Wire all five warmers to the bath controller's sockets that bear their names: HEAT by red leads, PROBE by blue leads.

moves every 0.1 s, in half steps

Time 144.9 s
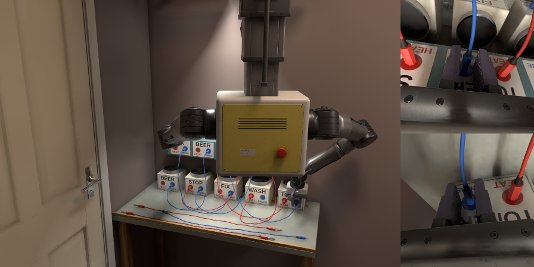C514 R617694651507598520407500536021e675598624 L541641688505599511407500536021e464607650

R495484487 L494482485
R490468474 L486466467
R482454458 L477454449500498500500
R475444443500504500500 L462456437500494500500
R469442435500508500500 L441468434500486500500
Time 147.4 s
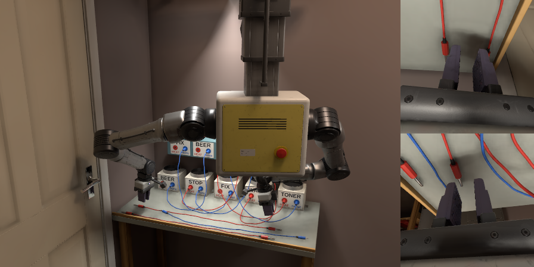C514 R577687616520598492535500594021e649634620 L429688656490599505453500412021e406596591

R502516506 L482514496501492502500
hold
R500500500500500500500 L500500500
hold
L500502504
R500510494 L499508513
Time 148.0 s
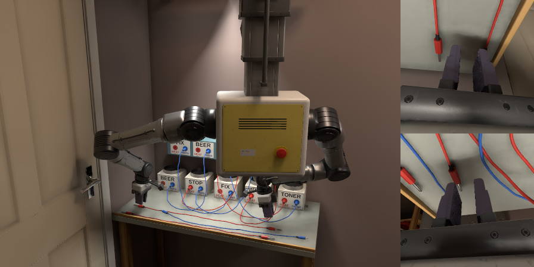C514 R577690616519598492536500593021e649634619 L425691655489599505458500409021e406597591

R499522485 L500518528500498500500
R499536475500498500500 L500532547
R500546470 L499542560499498498500
R500546477500498500500 L501544553502498499500e532544541
R500536487 L499540537
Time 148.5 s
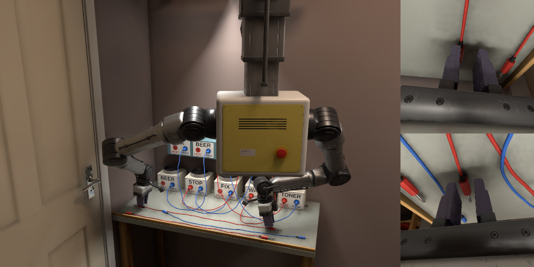C514 R577699611520598493535500594021e648638615 L425699667489599505459500409021e413607599

R500524494 L498530518
R502516499 L500520504
R500508500 L499510498500500500500
hold
L500500500
